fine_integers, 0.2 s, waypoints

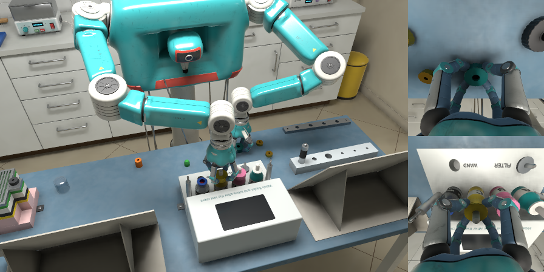R 447 24 126, 1 0 -100, 71 70 1, 33, tips 0 -23 121, 23 0 121, 0 23 121, -23 0 121. L 231 159 13, 0 0 -100, 71 -71 0, 34, tips 0 23 121, 24 0 121, 0 -24 121, -24 0 121. Base. Camera 1069 -171 838, -74 18 -65, 25 97 -2
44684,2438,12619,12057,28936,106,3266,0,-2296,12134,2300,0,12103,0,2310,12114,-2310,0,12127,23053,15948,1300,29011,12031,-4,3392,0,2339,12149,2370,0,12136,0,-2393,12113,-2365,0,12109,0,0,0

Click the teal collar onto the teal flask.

44773,2442,12680,12054,28922,119,1791,0,528,10391,-1539,0,9267,0,-1552,9254,1543,0,9274,23062,15963,1288,29011,12035,-2,1871,0,239,11049,-634,0,10335,0,615,10406,636,0,10409,11,5,0
